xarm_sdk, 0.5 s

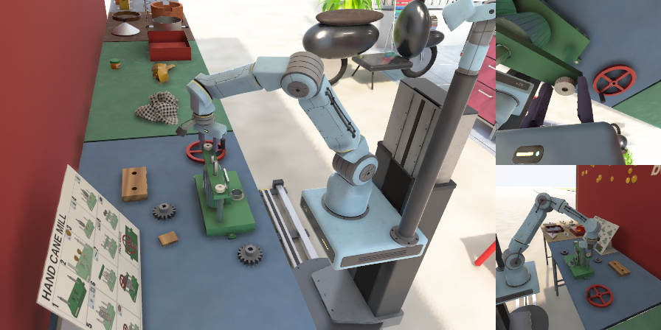R 532 -170 967, 0 -2 -100, 73 -68 1, 41. Base. Camera 689 934 1650, -23 -79 -57, -97 24 5
arm.set_servo_cartesian([532.3, -169.6, 967.0, 179.2, 0.8, 47.1])
arm.set_gripper_position(486)
base.move(0.0, 0.0, 0.0)

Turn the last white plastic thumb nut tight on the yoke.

arm.set_servo_cartesian([536.2, -148.7, 966.9, 179.4, 1.1, 113.9])
base.move(0.1, 0.2, 0.0)
